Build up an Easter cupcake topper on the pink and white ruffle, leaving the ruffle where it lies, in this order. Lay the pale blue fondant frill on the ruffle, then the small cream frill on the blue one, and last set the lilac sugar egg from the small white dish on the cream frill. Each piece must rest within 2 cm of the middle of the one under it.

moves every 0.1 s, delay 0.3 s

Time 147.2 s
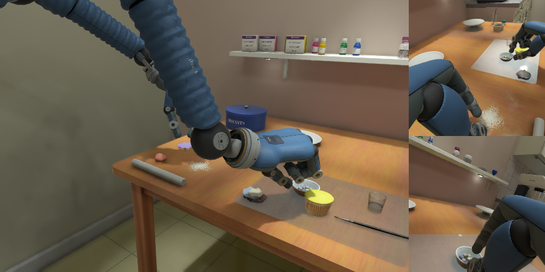C520 R564593426541584536586452515002t527555697i529596700m511570619r482565607e464459379 L486579486501591458400497491004t526447698i530403700m511430620r482435607e381468451

R501501500
Rt499500501
hold
hold
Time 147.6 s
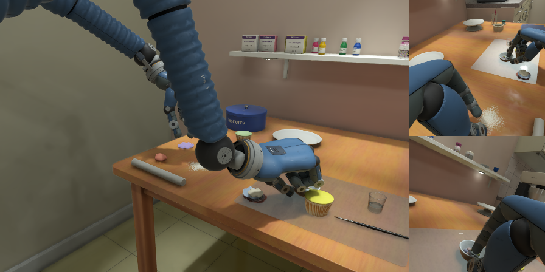C520 R566598426540584537586452515002t527555697i529596700m511570619r482565607e471461378 L486579485501591458400497491004t526447698i530403700m511430620r482435607e381468451

R499499499t500504500i500495500e508505499
R499500499t500505500e513504496
Rt500505500i501494500e516504494
R499500500t500505500i501494500
